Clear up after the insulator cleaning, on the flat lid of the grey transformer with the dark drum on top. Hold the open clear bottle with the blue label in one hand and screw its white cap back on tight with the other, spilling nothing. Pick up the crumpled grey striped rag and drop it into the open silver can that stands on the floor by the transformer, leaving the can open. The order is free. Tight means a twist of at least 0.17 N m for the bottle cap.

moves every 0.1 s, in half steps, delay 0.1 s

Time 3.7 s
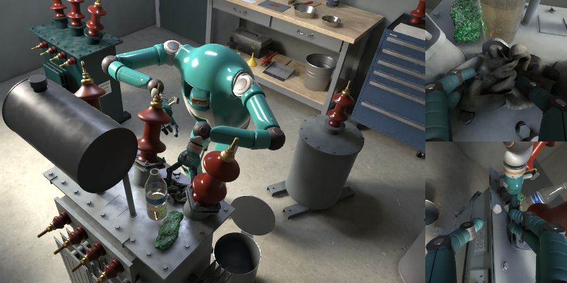C541 R472740541537538415453429448039t500471646i512528647m488528647e391720637 L482757479464567435413501549062t500540646i512461646m488460646e575732528

Lt500475493i500520496m500522496
Lt500480494i500518496m500520496
Lt500486496i500515497m500516497
L498496501t500490498i500512498m500512498
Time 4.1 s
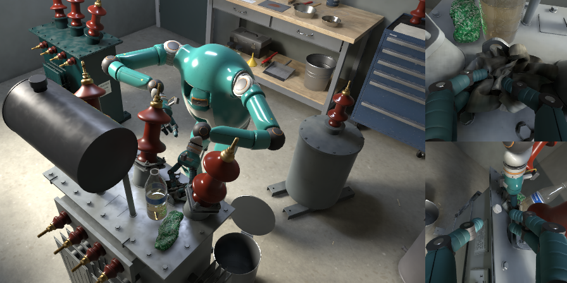C541 R472740541537538415453429448039t500471646i512528647m488528647e391720637 L482758479464567435413501549015t500514639i512482643m488482643e575732528

L501482502t500492499i500510499m500509499
L503464503t500493499i500508499m500508499
L505442507t500492498i500508498m500509498
L507424510t500491497i500508498m500510498
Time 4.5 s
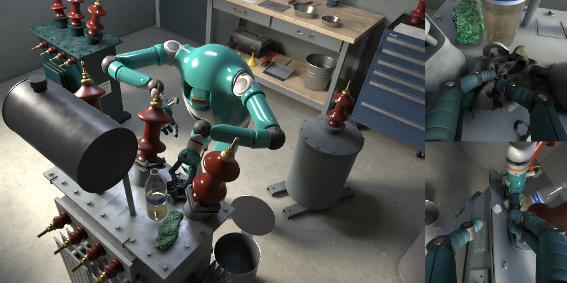C541 R472740541537538415453429448039t500471646i512528647m488528647e391720637 L482754479464567435413500549000t500505639i512493642m488491642e575731528

L509412511t500490496i500509497m500510497
L513410514m500511496
L516412522t500489495i500510496m500512495
L521416528t500488494
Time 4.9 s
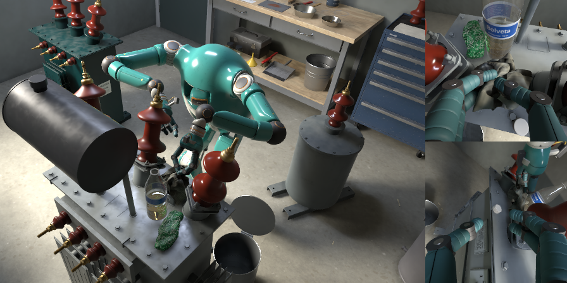C541 R472740541537538415453429448039t500471646i512528647m488528647e391720637 L484736482464567435413500549000t500505640i512494643m488492644e575723527

L527424532i500510496
L527438532m500513495
L522454525i500511495
L514470518t500487494
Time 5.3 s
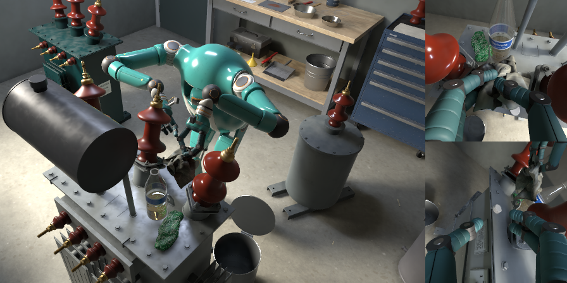C541 R472740541537538415453429448039t500471646i512528647m488528647e391720637 L489721488464567435413500549000t500505641i512494644m488492644e576715528

L506486508
Li500511495m500513494
Lt500486493i500512495m500514494
hold
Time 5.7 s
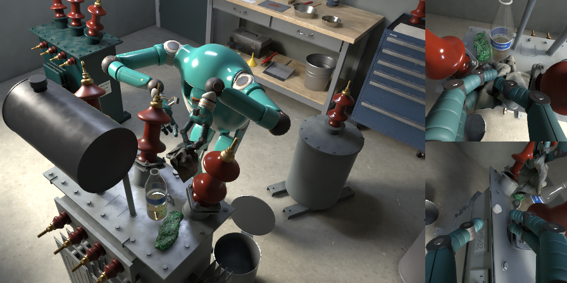C541 R472740541537538415453429448039t500471646i512528647m488528647e391720637 L491715491464567435413500549000t500505642i512494644m488492645e577713529

hold
Li500513494m500515493
Lt500485492
hold
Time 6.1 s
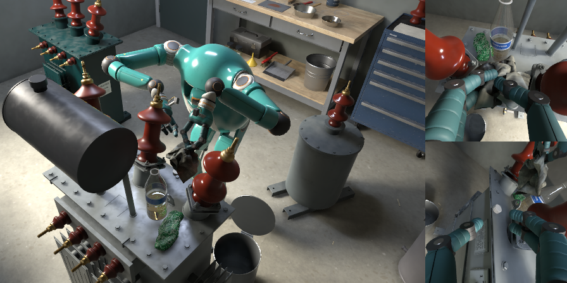C541 R472740541537538415453429448039t500471646i512528647m488528647e391720637 L491715491464567435413500549000t500505642i512494645m488492645e577713529

hold
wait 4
L513504514504500498500
L527512532509500496500
L542520552514498492500
